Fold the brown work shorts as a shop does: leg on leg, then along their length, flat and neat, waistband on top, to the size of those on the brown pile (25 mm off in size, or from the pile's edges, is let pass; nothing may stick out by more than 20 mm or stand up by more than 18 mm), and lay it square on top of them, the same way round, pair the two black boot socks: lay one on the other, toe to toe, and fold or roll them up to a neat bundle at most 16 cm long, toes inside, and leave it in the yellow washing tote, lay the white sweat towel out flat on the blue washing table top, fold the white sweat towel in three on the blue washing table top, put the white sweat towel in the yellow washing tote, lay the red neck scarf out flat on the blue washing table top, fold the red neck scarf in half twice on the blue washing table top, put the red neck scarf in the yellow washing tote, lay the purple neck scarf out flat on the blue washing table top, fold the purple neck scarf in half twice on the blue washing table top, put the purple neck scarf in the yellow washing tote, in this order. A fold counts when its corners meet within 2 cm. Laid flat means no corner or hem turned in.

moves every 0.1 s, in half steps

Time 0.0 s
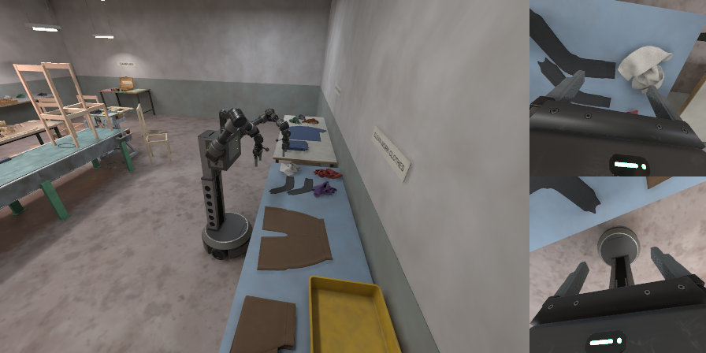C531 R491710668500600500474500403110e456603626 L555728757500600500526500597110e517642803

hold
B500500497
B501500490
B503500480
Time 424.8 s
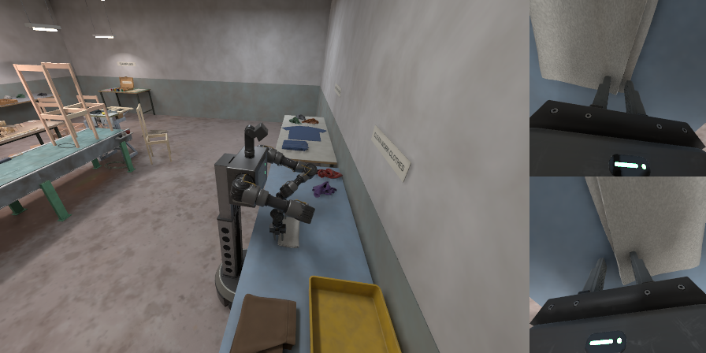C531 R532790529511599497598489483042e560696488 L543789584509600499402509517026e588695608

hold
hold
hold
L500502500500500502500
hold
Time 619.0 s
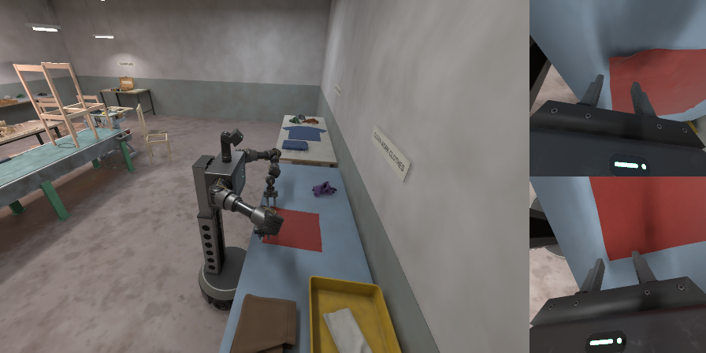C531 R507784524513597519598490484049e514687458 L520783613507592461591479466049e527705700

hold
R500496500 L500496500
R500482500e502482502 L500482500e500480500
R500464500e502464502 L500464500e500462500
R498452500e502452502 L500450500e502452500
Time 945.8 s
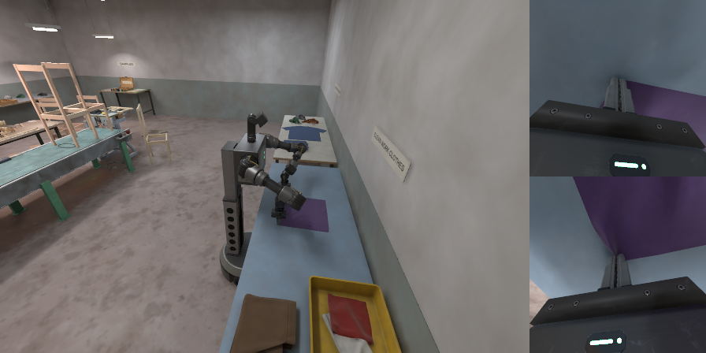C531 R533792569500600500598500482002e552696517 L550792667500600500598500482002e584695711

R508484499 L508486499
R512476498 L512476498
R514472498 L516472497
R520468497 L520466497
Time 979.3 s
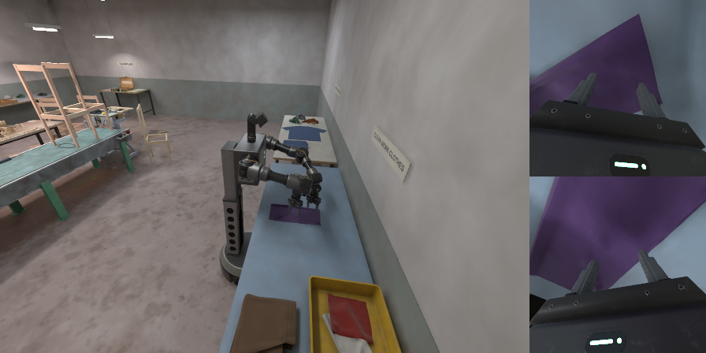C531 R567779589500600500573500431071e565679536 L603781604500600500569500428072e579683653

R565496463500470500500 L523498519500468500500
R569498465500470500495 L526498520500466500495
R570500471500470498500 L526500520500468500500
R573502474500472498495 L525502518500470500495
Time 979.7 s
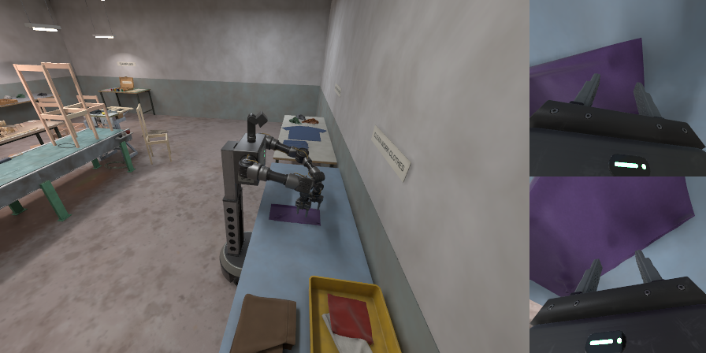C531 R581778582500600501586501449060e564676533 L608780608500600500584500446061e580684655

R571504477500474500500e506488515 L523504517500472500500
R573506476500474500496 L523506519500472500495
R573506476500474498500 L523506519500472500500
R572508478500476498496 L523508519500472500496
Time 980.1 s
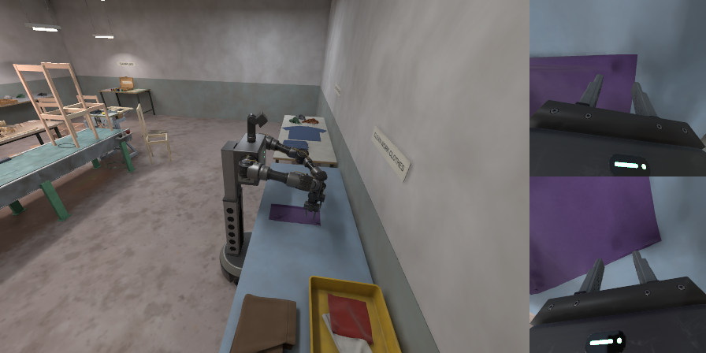C531 R596780577499600501594501466051e565675537 L613781611500600500593500464051e580687655

R566512481500478498500 L521510517500476500500
R558512485500480500500 L518510513500480500500
R544510487500484500500 L516508510500484500500
R535508490500488498497 L511506508500486500500
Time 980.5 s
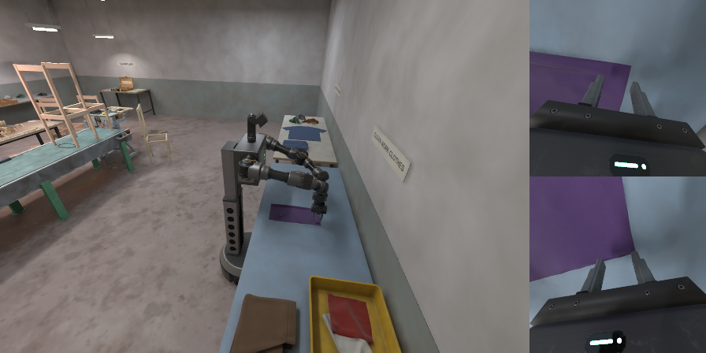C531 R608782573499600501598501480047e567677543 L617783614499600500598501479047e579689654

R523506492500492498500 L507504507500490498500
R514504496 L505502505500494498497
R506502499 L503502504500498500500
hold
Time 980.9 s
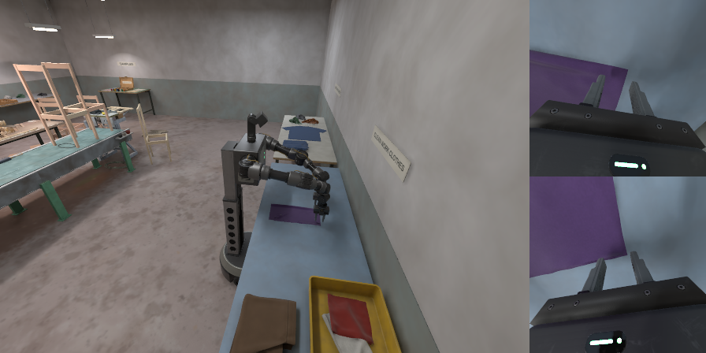C531 R611783572500600501599501483044e567679546 L619784615500600500599500484044e579690654

hold
hold
hold
hold
R500504502 L500502500
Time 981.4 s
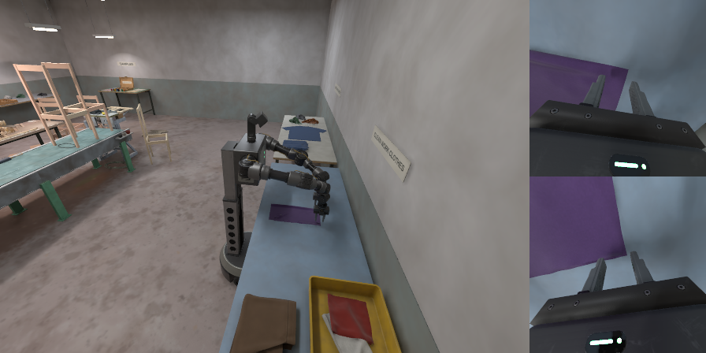C531 R611783572500600501599500483044e567679546 L618784615500600500599500484044e579690654

R501508506 L500508502
R501518508500498500500 L501516504
R502526510 L501524506
R499532508 L501528504
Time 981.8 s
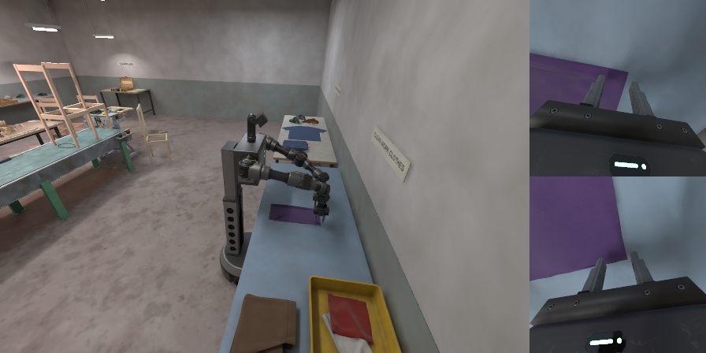C531 R612786573500600501599500484044e567681548 L619787616500600500599500484044e577692653

R499532504 L500526500
R500524498 L500520498
R500516498 L500512498
R500506498
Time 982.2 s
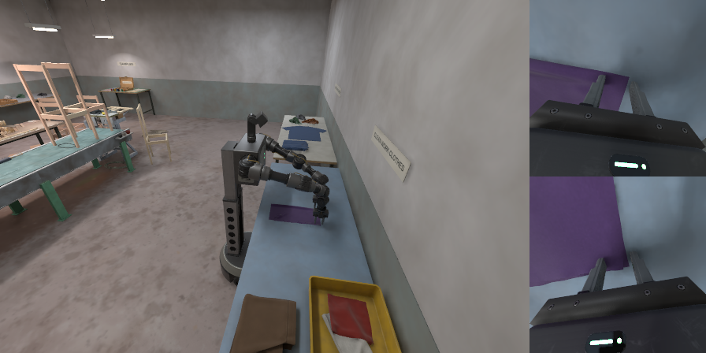C531 R612792574500600501599500484044e567686550 L619791616500600500599500484044e574696650

hold
hold
hold
R500500500
R500502500 L500500500
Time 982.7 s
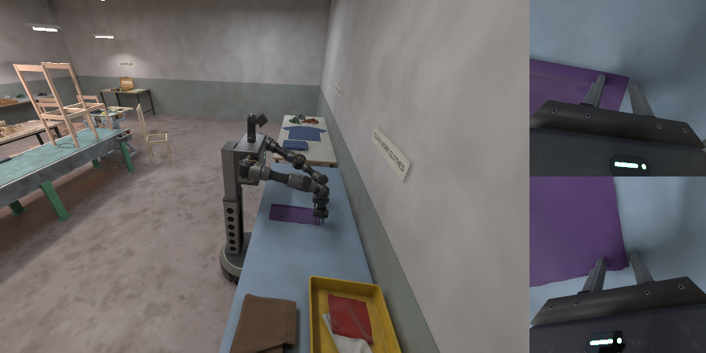C531 R612792574500600501599500484044e567686550 L619792616500600500599500484044e574696649

R500504500 L500504500
R500506500 L500506500
L500506500
R500506500 L500508500
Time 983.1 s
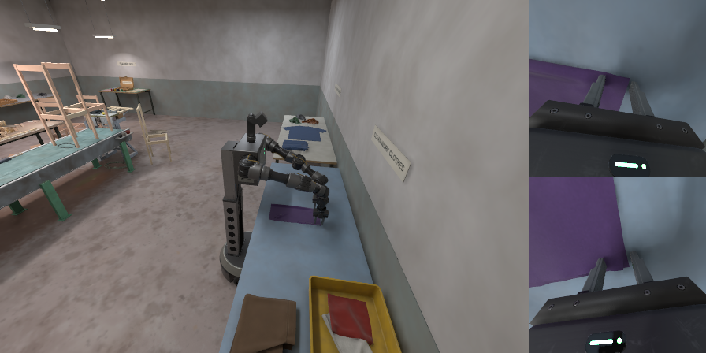C531 R612792574500600501599500484044e567686550 L619792616500600500599500484043e574697648

hold
hold
hold
R502508500500500500495 L502508500500500500495
R504508499 L504508499
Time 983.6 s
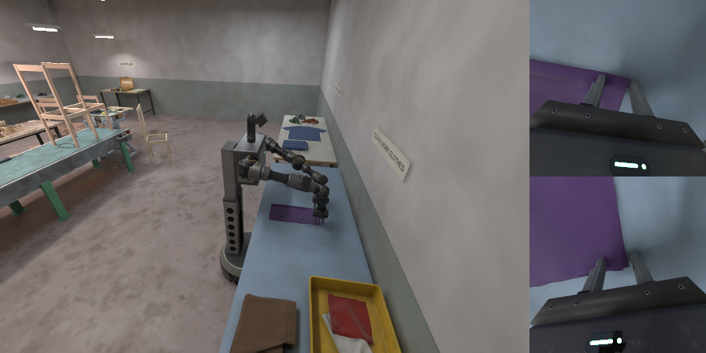C531 R612792574500600501599501484044e567686551 L619792616499600500599501484044e573697648

R506506499500500500489 L508506499500500498490
R508506499 L510506498500500498500
R510508498500500498494 L512506500500500500494
R510508498 L510508500
